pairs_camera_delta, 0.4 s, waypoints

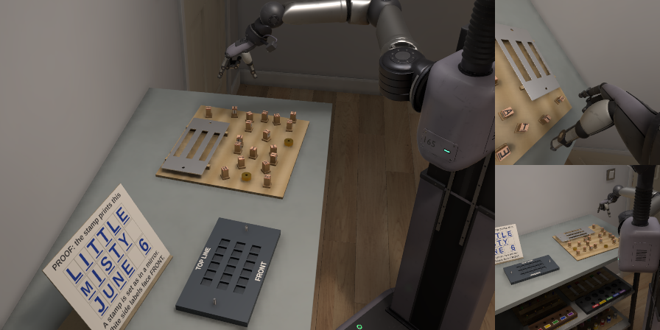R -30 -255 1638, 0 80 60, -100 -1 1, 61, tips 13 -11 103, 13 89 104, 5 37 63, -9 34 55. Base. Camera 935, 0 -80 -61

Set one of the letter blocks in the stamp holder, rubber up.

position x=-11 y=+30 z=+27 rotation rx=-0.1 ry=-0.5 rz=-0.4 grip=-23 thumb thumb_x=+0 thumb_y=+17 thumb_z=+1 index index_x=+0 index_y=-17 index_z=+1 middle middle_x=+0 middle_y=+0 middle_z=+0 ring ring_x=+0 ring_y=+0 ring_z=+0
